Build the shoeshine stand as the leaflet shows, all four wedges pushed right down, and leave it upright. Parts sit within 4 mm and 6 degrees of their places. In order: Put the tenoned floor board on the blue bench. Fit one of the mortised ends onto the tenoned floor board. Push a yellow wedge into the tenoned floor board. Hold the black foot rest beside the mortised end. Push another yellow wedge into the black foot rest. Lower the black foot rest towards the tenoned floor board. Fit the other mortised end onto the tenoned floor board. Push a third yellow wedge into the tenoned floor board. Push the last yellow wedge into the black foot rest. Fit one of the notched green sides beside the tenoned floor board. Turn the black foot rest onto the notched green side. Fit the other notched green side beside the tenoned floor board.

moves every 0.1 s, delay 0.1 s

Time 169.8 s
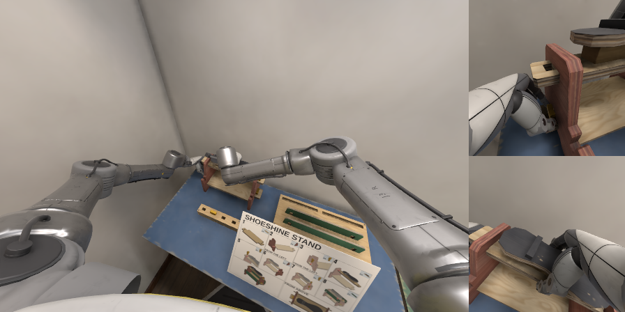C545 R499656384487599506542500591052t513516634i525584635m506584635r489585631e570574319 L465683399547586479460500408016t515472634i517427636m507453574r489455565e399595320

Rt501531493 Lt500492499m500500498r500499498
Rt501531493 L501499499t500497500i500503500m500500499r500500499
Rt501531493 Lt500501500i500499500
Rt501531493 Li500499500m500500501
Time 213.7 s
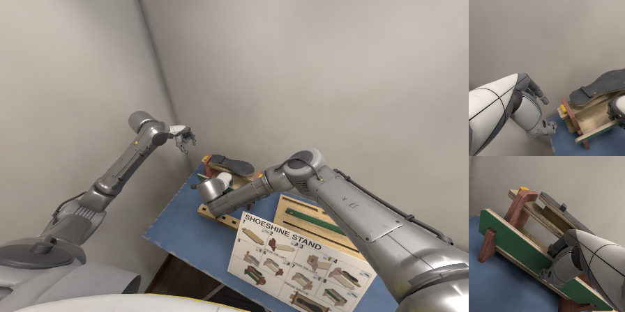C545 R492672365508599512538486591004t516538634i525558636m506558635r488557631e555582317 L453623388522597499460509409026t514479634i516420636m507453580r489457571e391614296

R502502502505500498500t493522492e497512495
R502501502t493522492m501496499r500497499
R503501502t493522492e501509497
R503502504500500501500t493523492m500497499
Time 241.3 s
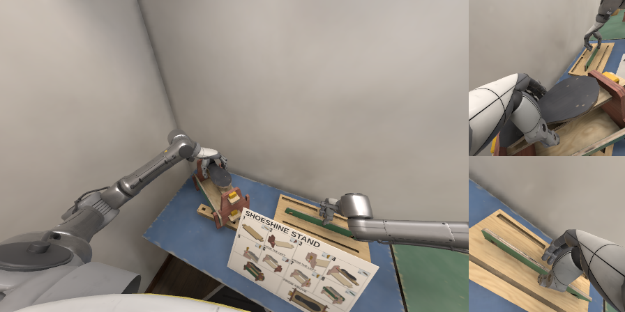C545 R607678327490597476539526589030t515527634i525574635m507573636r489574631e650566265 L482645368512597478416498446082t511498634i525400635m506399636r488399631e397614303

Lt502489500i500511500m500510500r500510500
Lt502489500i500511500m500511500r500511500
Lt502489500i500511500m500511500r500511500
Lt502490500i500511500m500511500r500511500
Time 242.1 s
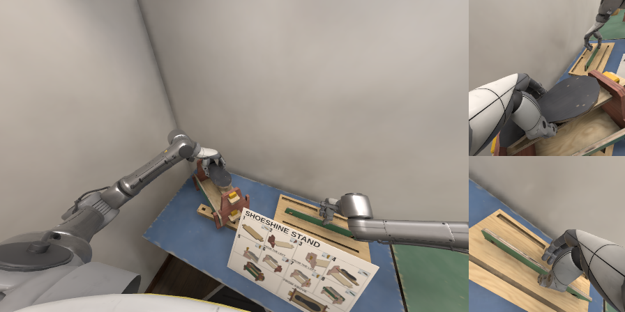C545 R607678327490597476539526589030t515527634i525574635m507573636r489574631e650566265 L482645368512597478416498446048t513483634i525415636m506422635r488423632e397614303

Lt502471492i499519496m500506498
Lt502471493i499521496m500508499
Lt502474493i499523496m500506499r500504500
Lt501475493i498523495
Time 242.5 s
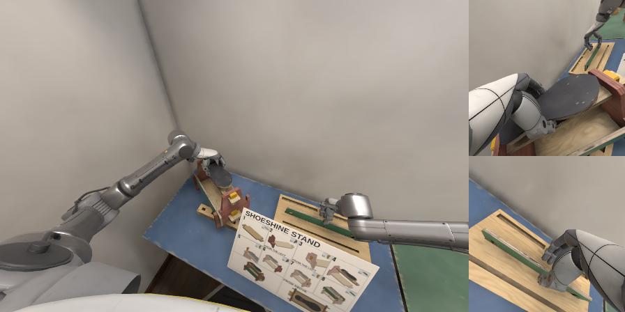C545 R607678326490597476539526588030t515527634i525574635m507573636r489574631e650566265 L482646368512597478416498446038t514475633i525417635m506424634r488421632e397615302

Lt501474493
Lt501474493
Lt501474493i499522496r500505499
Lt501473493
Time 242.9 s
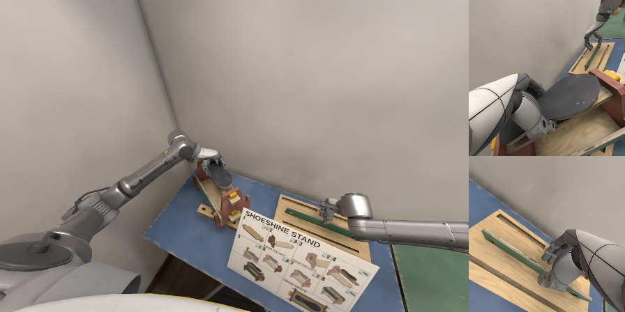C545 R607678326490597476539526588030t515527634i525574635m507573636r489574631e650566265 L482646368512597478416498446038t514476633i524419635m507426634r488426632e397615302

Lt501473493i499521496
Lt501473493r500502499
Lt501473492
Lt501473492
Lt500473492r500504499
Lt500473493
Lt500473493
Lt500473493
Lt500473492
Lt500473492
L500494499t500473492
L500491499t499473493
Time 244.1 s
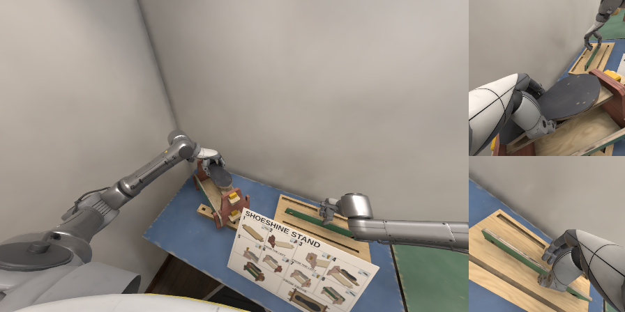C545 R607678326490597476539526588030t515527634i525574635m507573636r489574631e650566265 L482646368512597478416498446037t514476633i524419635m507426634r488426631e397615302

L500489499t499473492
L499488499t499473492
Lt499472492
L500493499t499472492
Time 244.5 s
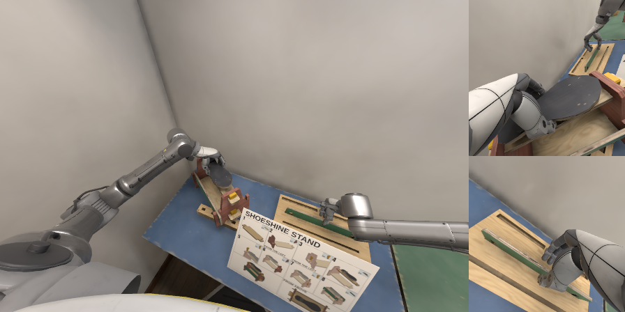C545 R607678326490597476539526588030t515527634i525574635m507573636r489574631e650566265 L482644368512597479416499446038t514476633i524419635m507426634r488426631e397614302

L500491499t499473492
Lt499473492
Lt499472492
Lt499472492
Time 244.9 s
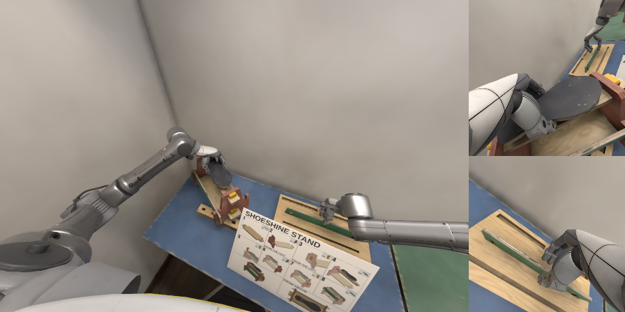C545 R607678326490597476539526588030t515527634i525574635m507573636r489574631e650566265 L482642368512597479416499446038t514476633i524419635m507426634r488426631e396613303

Lt498472492
L500491498501501500500t498472492
L500486496502501501500t498472492
L499481496503502502500t498472492
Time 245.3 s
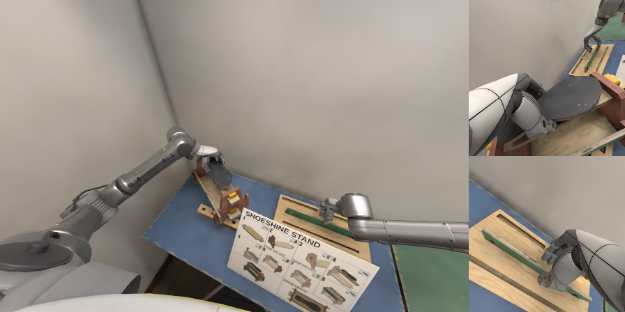C545 R607678326490597476539526588030t515527634i525574635m507573636r489574631e650566265 L482641367511597480415499447038t514476633i524419635m507426634r488425631e396613303

L497480497504505502500t498472492i499520496
L494482500503510501500t498473492
L491486503502514500500t498473492
L491489505501517500500t498473492
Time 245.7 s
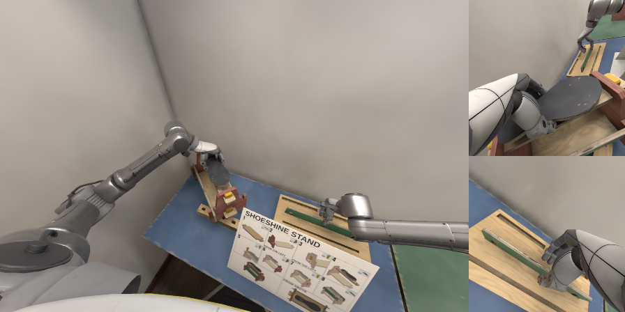C545 R607678326490597476539526588030t515527634i525574635m507573636r489574631e650566265 L480636368508598484410500456038t514476633i525419635m507426634r488425631e394609305

L493492504500518500500t497472492
L495493503500518500500t497472492
L497494501500518500500t497472492
L498494500500517501500t497472492
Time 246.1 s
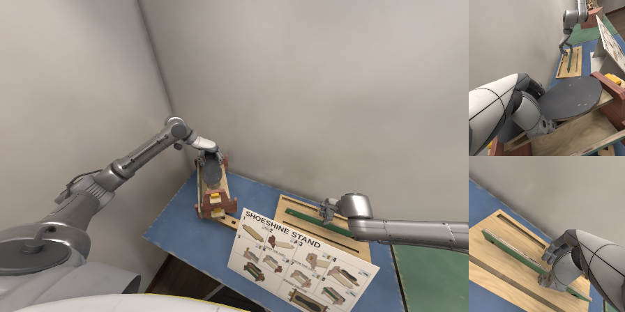C545 R607678326490597476539526588030t515527634i525574635m507573636r489574631e650566265 L478634369503599483402500482038t514476633i525419635m507426634r488425631e395604310

L499495500500517501500t497472492
L499495499499518500500t497473492
L500495499499518500500t497473492
L501495500500518500500t497472492r501503499
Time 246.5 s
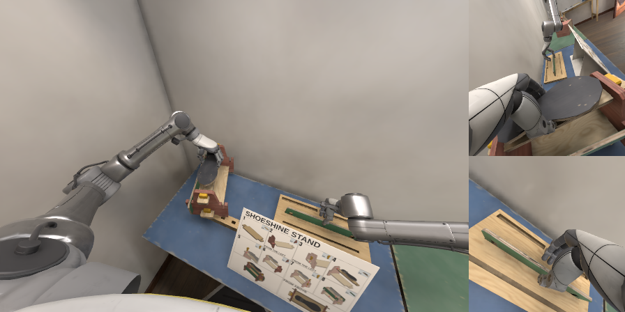C545 R607678326490597476539526588030t515527634i525574635m507573636r489574631e650566265 L477634370499598483400500509038t514476633i525419635m507426634r488425631e398600316

L501495499500518500500t497472492
L501494498500517501500t496473492
L501494499500517501500t496473492
L501495498500518501500t496473492i499519496
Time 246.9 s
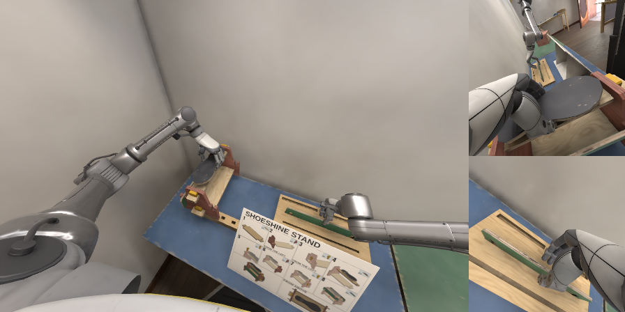C545 R607678326490597476539526588030t515527634i525574635m507573636r489574631e650566264 L477634370494599484406500535038t514476633i525419635m507425634r489425631e404597322

L501495498500518500500t496473492
L501495499500518500500t496473492e516489514
L501495498500518501500t496473492e513483515
L501494498500518501500t496473492e511479515
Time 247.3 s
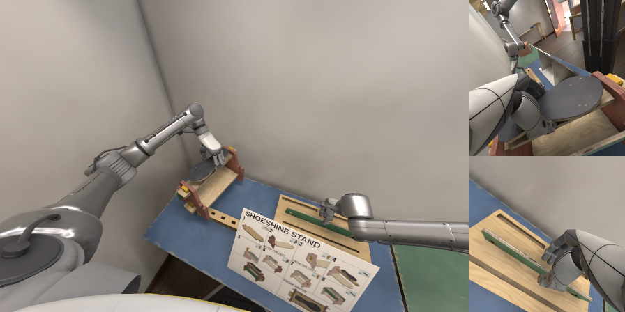C545 R607678326490597476539526588030t515527634i525574635m507573636r489574631e650566264 L477634370490599486420501560038t514476633i526420635m507425634r489425631e409594327

L500494498500518500500t496473492e511479515
L500495498500517500500t496473492e512480514
L501495498500517501500t496473492e514480514
L501494498500518501500t496473492m500505498e516480514
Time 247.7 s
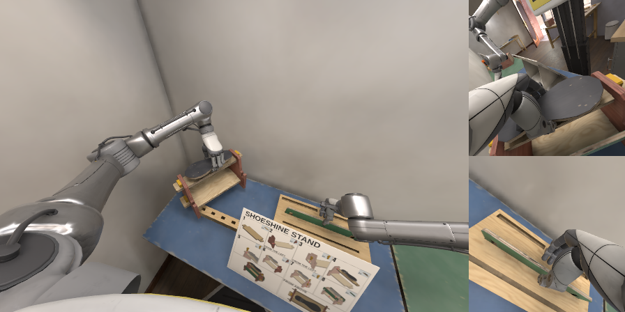C545 R607678326490597476539526588030t515527634i525574635m507573636r489574631e650566264 L477635370487599489438501579038t514476633i526420635m507425634r489425631e413586332

L501494498500518500500t496473492e515480513
L501494499500518500500t496473492e516481512
L501495499501518500500t496473492e515481511
L501495499501518500500t496473492e516482511
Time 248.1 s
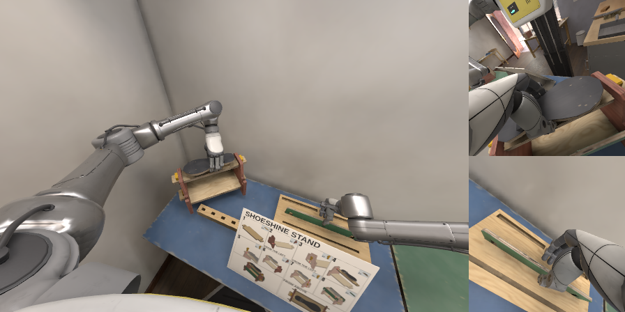C545 R607678326490597476539526588030t515527634i525574635m507573636r489574631e650566264 L478634370485599493462501593038t514476633i526420635m507426634r489425631e418579337

L501495500500517501500t496473492e518483510
L502495501500517501500t496473492e520483510
L503495501500518500500t496473492e520484509
L502495502500518500500t496473492e519484508
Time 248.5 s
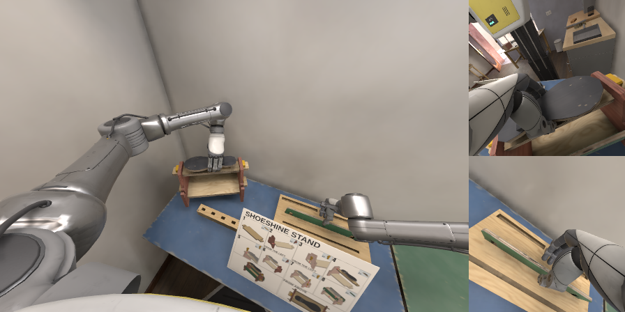C545 R607678326490597476539526588030t515527634i525574635m507573636r489574631e650566264 L478635371483599498492501600037t514476633i526420635m507426634r489425631e425570341

L502496503501518500500t496473492e521484509
L503496504501518500500t496473492e520483507
L503496504501518500500t496473492r499503500e521484507
L502498504501517501500t496473492e521487506
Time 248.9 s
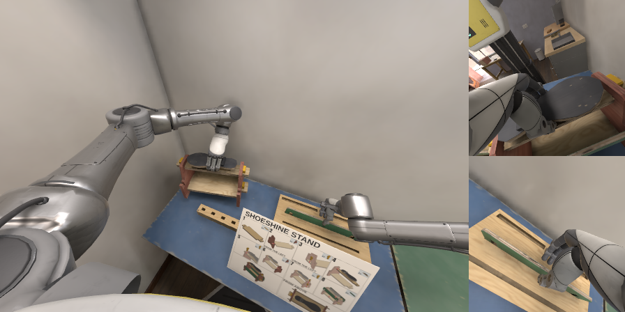C545 R607678326490597476539526588030t515527634i525574635m507573636r489574631e650566264 L479635373484599502516501599038t514476633i526420635m507426634r489425631e430565344

L502502503501516501500t496473492e519489504
L501508501500512500500t496473492r500504499e517492503
L500513499500507500500t496473492e515495502
L500516498501503500500t496473492e514504502
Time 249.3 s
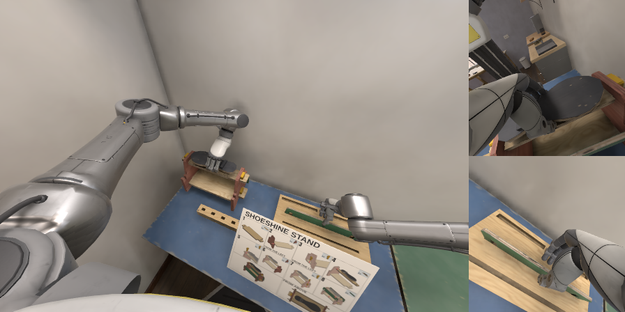C545 R607678326490597476539526588030t515527634i525574635m507573636r489574631e650566264 L480640375484599505536501593037t514476633i526420635m507426634r489425632e436560345

L499516499501502500500t496473492e512510501
L499514498t496473492e508511499
L499509498t496473492e508509500
L499505498t495473492e505506499
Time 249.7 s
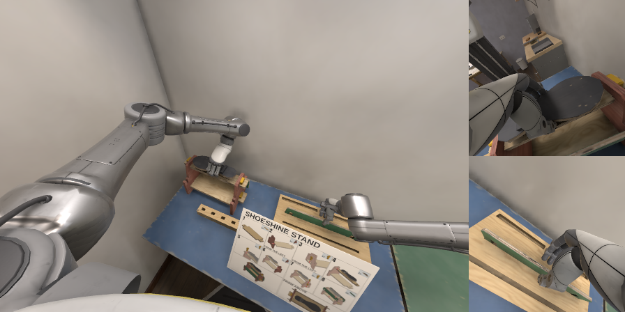C545 R607678326490597476539526588030t515527634i525574635m507573636r489574631e650566264 L480648375484599505539501592037t514476633i526420635m507426634r489425631e440563345

L499503498t495473492e504506499
L500500498t495473492e504504499
L500497498501500500500t495473492e504501500
Lt495473492e505500501
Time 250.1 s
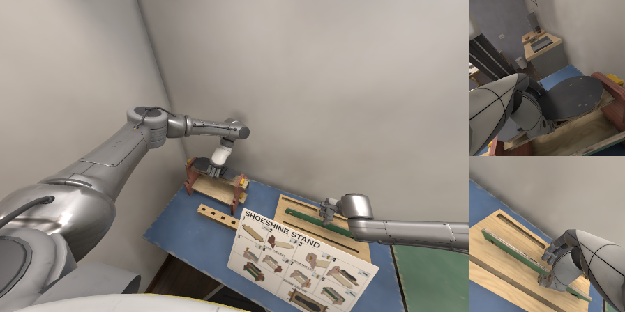C545 R607678326490597476539526589030t515527634i525574635m507573636r489574631e650566265 L480651375484599506538500592037t514476633i526420635m507426634r489425631e441566345

Lt495473492
Lt495473492
Lt495474492
R499499499 L499500498t496479495i498515497m500503499r500503499
R499504499 Lt498492498i499506499m500501499r500501500
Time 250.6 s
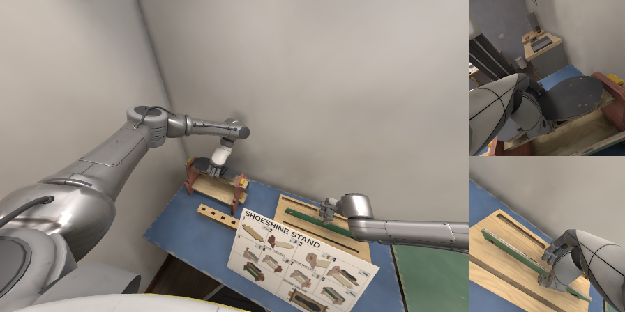C545 R607678326490597476539526588030t515527634i525574635m507573636r489574631e650566265 L480651375484599506538500592037t514476633i526420635m507426634r489425631e441565345

R500511499 Lt500501500i500499500m500499500r500499500
R500515499 Lt500502500i501498500
R500517499 Li501498500m500499500r500498500
R499517499 Lt500501500i500498500m500499500
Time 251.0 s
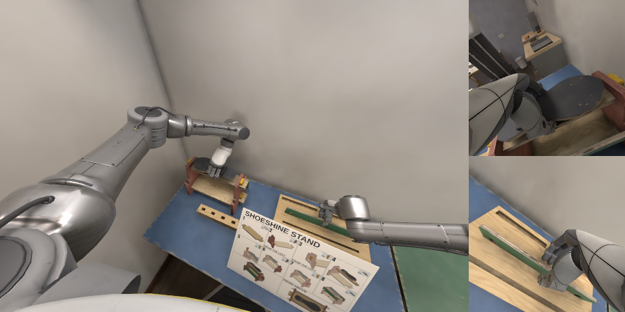C545 R607682326490597476539526588030t515527634i525574635m507573636r489574631e649569265 L480651376484599506538500592039t514477633i526419635m507425633r489424631e441566345

R499515499 Lt500502500i500497500m500497500r500497500
R499513500 L498499499t499506500i500493500m500492501r500492500
R499511499 Lt498511500i500491500m500488501r500487500
R498506499 Lt498512500i499490500m500486501r500486500
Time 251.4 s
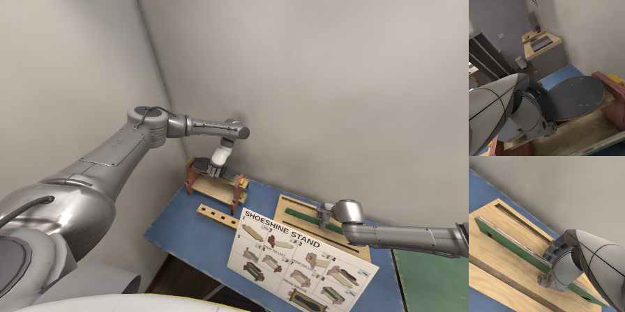C545 R607690326490597476539526588030t515527634i525574635m507573636r489574631e647575266 L480651376484599507538500592046t514480633i526415635m507421634r489420631e441565346

Lt498511500i499490500m500487501r500487500
Lt498510501i499490500m499488501r500489500
Rm499501500 Li500494500m499492500r500492500
Ri501502501 Lt499504500
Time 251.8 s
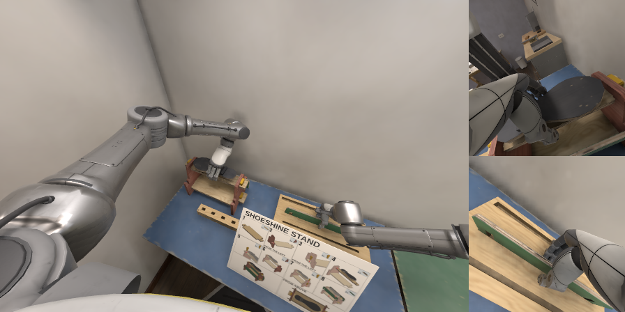C545 R607691327490597477539525589029t515527634i524572635m507573635r489574631e647576266 L480651376484599507538500592079t511496634i525400635m507402635r489401632e441566346

Lm500498500
Rm500501500
Ri501503501 L499498499
Ri501504501 L499491499
L499482499
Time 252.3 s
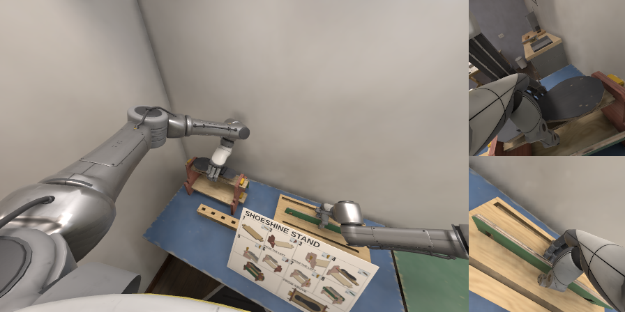C545 R607691327490597477539525589029t515527634i524572635m506574635r489574631e647576266 L480651376484599507538500592083t511499634i525399635m506399635r489399632e441565346

L499476498
Ri502505501 L498473497e497483502
L500471486503500498500
L501468475506500497500
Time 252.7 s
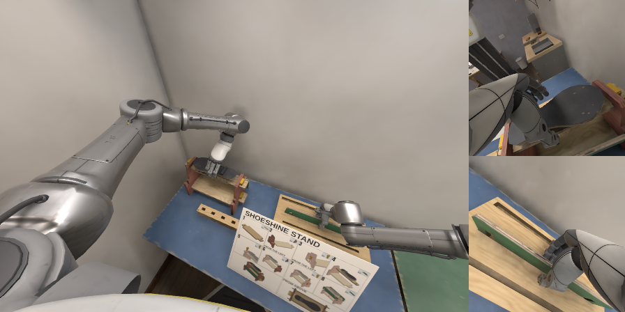C545 R607691327490597477539525589030t515527634i525572635m506574635r489574631e647576266 L480642375484599507539500592083t511499634i525399635m506399635r489399632e438559346

Ri501506501 L504461483507500495500
L507455499506500495500
L505452504500499498500e502471500
Ri501505501 L499454500494499502500e510463500
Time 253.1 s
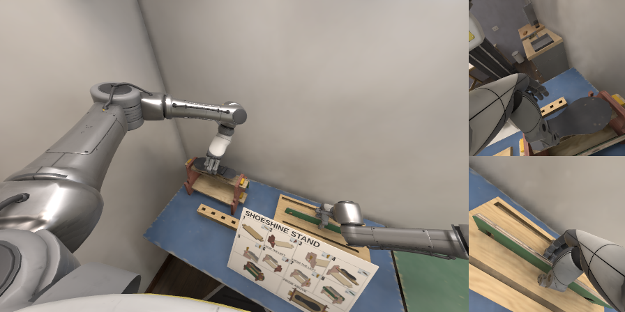C545 R607691327490597477539525589030t515527634i525573635m506574635r489574631e648577266 L483625371491598517539488591083t511499634i525399635m506399635r489399632e429548346

L496463496492500505500e514464499
L494474494493500505500e515474500
L496486496495500503500e511486500
hold
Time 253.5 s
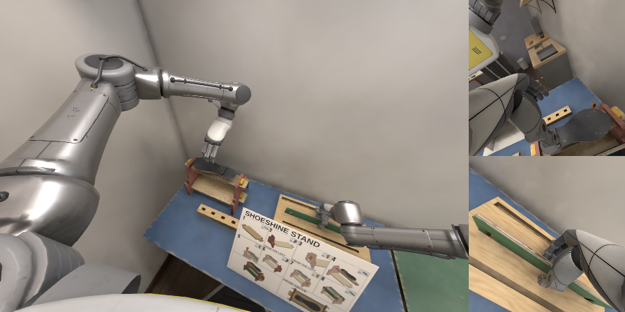C545 R607691327490597477539525589030t515527634i525573635m506574635r489574631e647576266 L482609369486599509538498592083t511499634i525399635m506399635r489399632e432533345

Ri501506502 L498500499
hold
hold
Rt501504500i500499500m500496500r500496500
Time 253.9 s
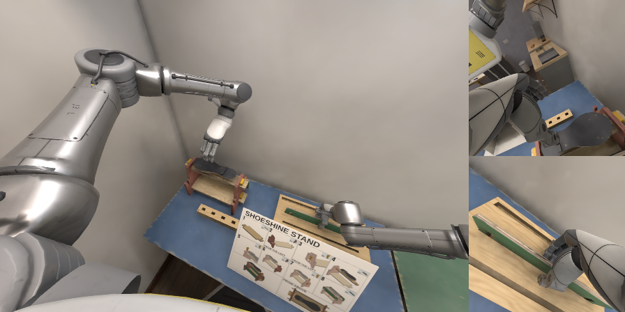C545 R607691327490597477539525589030t515527634i525572635m506574635r489574631e647577266 L481609369485599507539500592083t511499634i525399635m506399635r489399632e433532345

R499502498t501505500i500495500m500495500r500495500
Rm500495500r500495500
Rt501504500i500495500m500495500r500495500
Rt501503500i500495500m500495500r500495500
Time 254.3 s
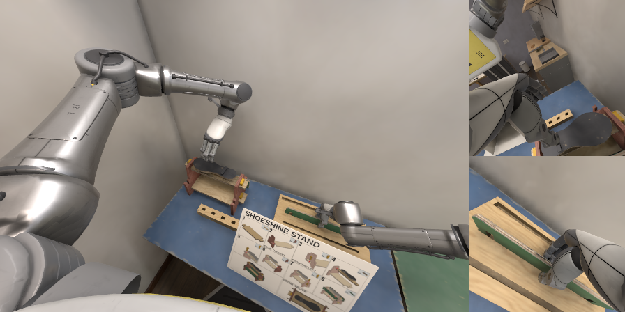C545 R607691327490597477539525589020t516532634i525567635m506569635r489569631e647577266 L481609369485599506539500592083t511499634i525399635m506399635r489399632e433532345

Rt501504500i500496500m500495500r500495500
Rt501504500i500496500m500495500r500495500
Ri500496500m500495500r500495500
Rt501504500i500501500m500495500r500495500
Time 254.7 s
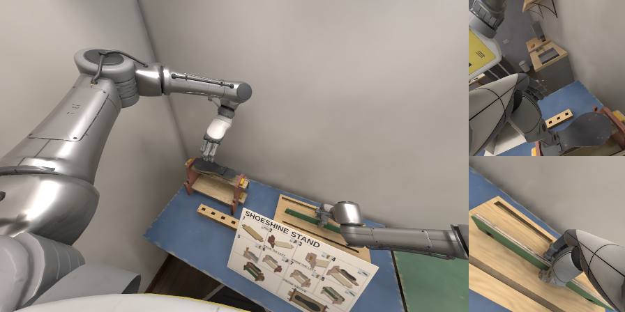C545 R607691327490597477539525589010t516537634i525562635m506563636r489563632e647577266 L481609368485599507539500592083t511499634i525399635m506399635r489399632e433532345

Rt501504500i500501500m500500499r500495500
Rt500505499i500497499m500498499r500495500
Rt501513495i499491497m500495497r500497499
Rt502521491i498486495m500492497r500494498
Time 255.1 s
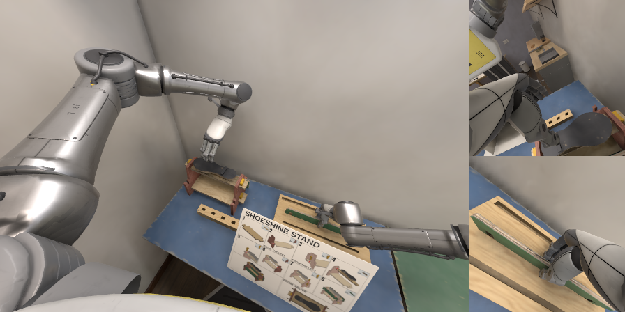C545 R607692327490597477539526589008t516538634i525562635m506562635r489560633e647577266 L481609368485599506539500592083t511499634i525399635m506399635r489399632e433532345

Rt502522491r500494497
Rt502521492i498487495m500492497
Rt502521492
Rt502522491
Rt502522491m499493497
Rt502522491
Rt502522492
Rt502521492
Rt502522491
Rt502522491
Rt502522491
R498494498t502521491
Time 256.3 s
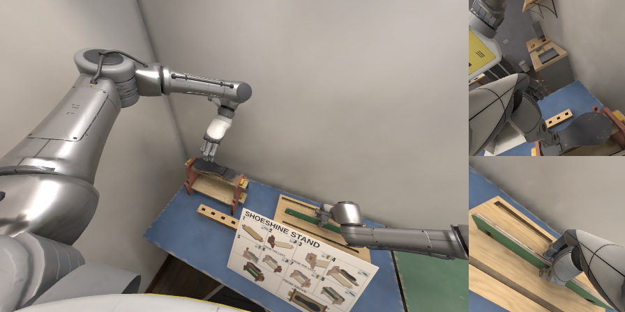C545 R607692327490597477539525589005t517539634i526560635m506561635r489559632e647577266 L481609368485599506539500592083t511499634i525399635m506399635r489399632e433532344

R498487498t502521491e501491504
R498481498t502521492e503485503
R498477498t502521492e503483503
R499477498t502521492
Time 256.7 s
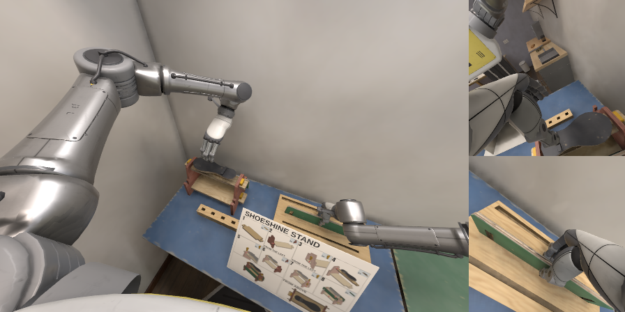C545 R607686326490597477539525589004t517540633i526560635m506560635r489559632e648573265 L481609368485599506539500592083t511499634i525399635m506399635r489399632e432532344

R499479500t501521492m500495497
R499485500t501521492
Rt501521492
Rt501521492
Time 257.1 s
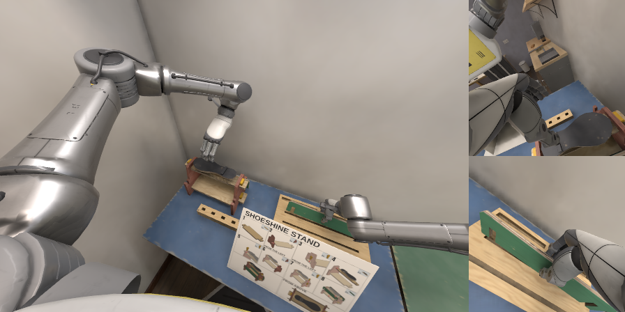C545 R607679326490597477539525589004t517540633i526560635m506560635r489558631e650567265 L481609368485599506539500592083t511499634i525399635m506399635r489399632e433532345

Rt501521492
R499498499t501521492
Rt501521492
Rt501521492
R500498499t501521492m500495498
Rt501521492
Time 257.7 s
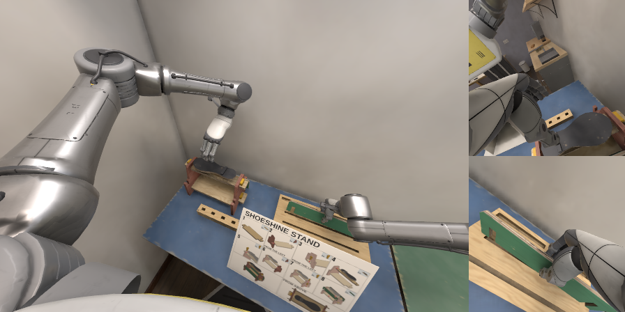C545 R607679326490597476539526589004t517540633i526560635m506560635r489558631e650567265 L481609368485599507539500592083t511499634i525399635m506399635r489399632e433532345

R499498499t501521492
Rt501521492
Rt501521492
Rt501521492
Rt501521492
Rt501521492i497487495
Rt501521492 B500501500
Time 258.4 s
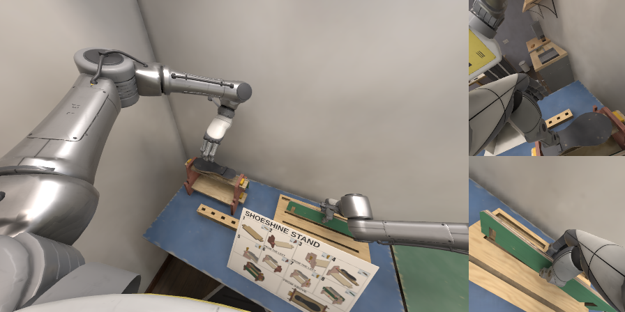C545 R607679326490597476539526589004t517540633i526560635m507560635r489558631e650567265 L481609368485599506539500592083t511499634i525399635m506399635r489399632e433532345

Rt501521492 B500502500
Rt501520492r500495498 B501504500
Rt501520492 B501505500
Rt501520492 B501506500
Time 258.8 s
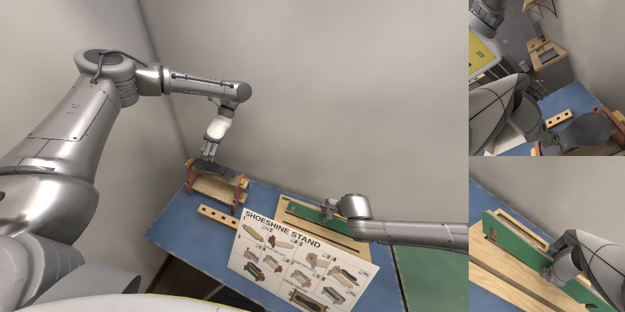C545 R607679326490597477539526589004t517540633i525560635m507560635r489558631e649567265 L481608368485599507539500592083t511499634i525399635m506399635r489399632e432532345

Rt501520492 B502507500
Rt501520492 B502508500
Rt501520492 B502508500
Rt501520492 B502509500
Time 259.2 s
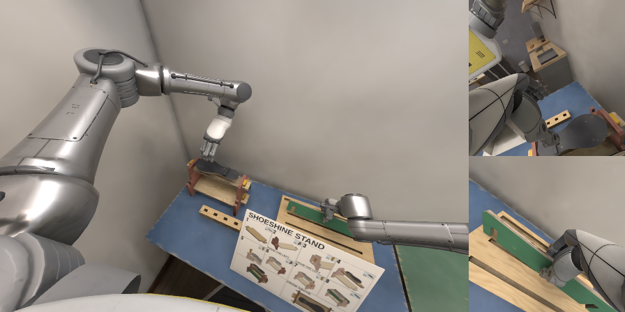C545 R607679326490597476539526589004t517540633i525560635m507560635r489558631e650567265 L481609368485599506539500592083t511499634i525399635m506399635r489399632e433532345

Rt501520492 B502510500
Rt501520492 B502510500
Rt501520492 B502510500
Rt501520492 B502510500
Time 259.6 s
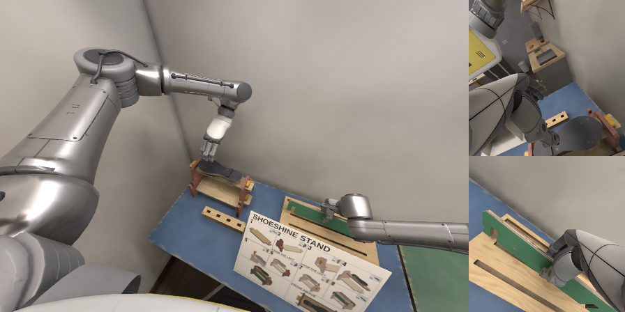C545 R607679326490597476539526589004t517540633i525560635m507560635r489558631e650567265 L481609368485599507539500592083t511499634i525399635m506399635r489399632e433532345

Rt501520492 B502510500
Rt500520492 B502510500
Rt500520492 B502510500
Rt500520492 B502509500
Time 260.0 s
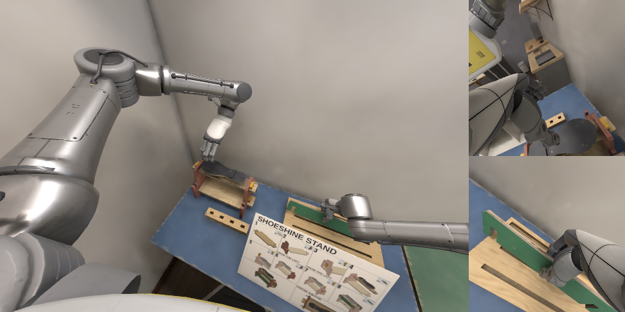C545 R607679326490597476539526589004t517540633i525560635m507560635r489558631e650567265 L481609368485599506539500592083t511499634i525399635m506399635r489399632e433532345

Rt500520492 B502508500
Rt500520492 B502508500
Rt500520492r500495497 B501507500
Rt500520492 B501506500
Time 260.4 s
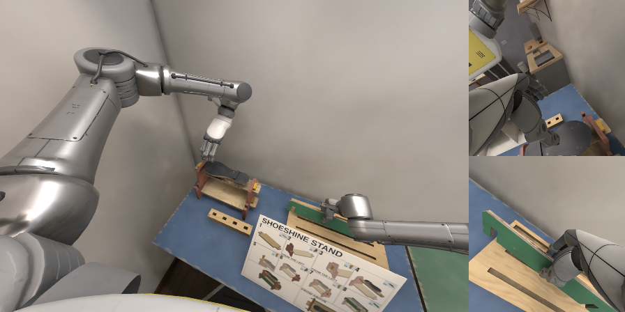C545 R607679326490597476539526589004t517540633i525560635m507560635r489558631e650567265 L481609368485599506539500592083t511499634i525399635m506399635r489399632e433532345

Rt500520492 B501505500
Rt500520492r500496498 B501504500
Rt500520492r500497498
Rt500520492
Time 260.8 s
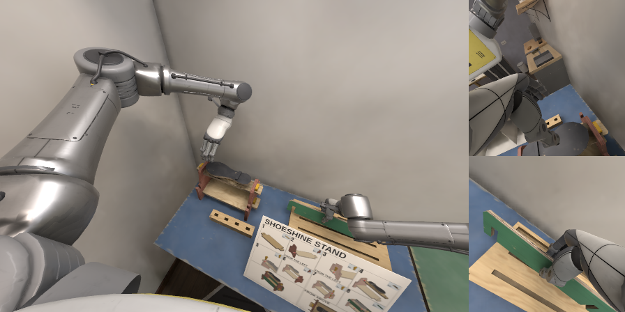C545 R607679326490597476539526589004t517540633i525560635m507560635r489558631e650567265 L481609368485599506539500592083t511499634i525399635m506399635r489399632e433532345

Rt500520492
Rt500520492r500497499
Rt500520492
Rt500520492
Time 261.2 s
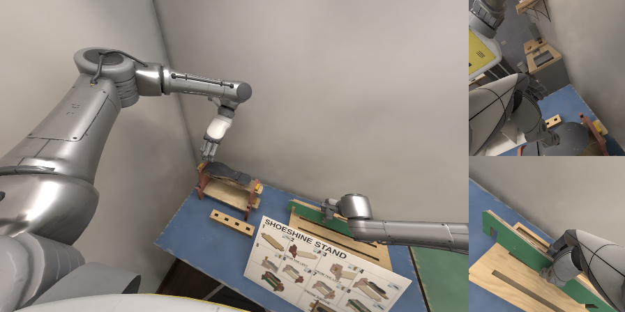C545 R607679326490597476539526589004t517540633i525560635m507560635r489558630e650567265 L481609368485599506539500592083t511499634i525399635m506399635r489399632e433532345

Rt500520492
Rt500520492i498486494
Rt500520492
Rt500520492
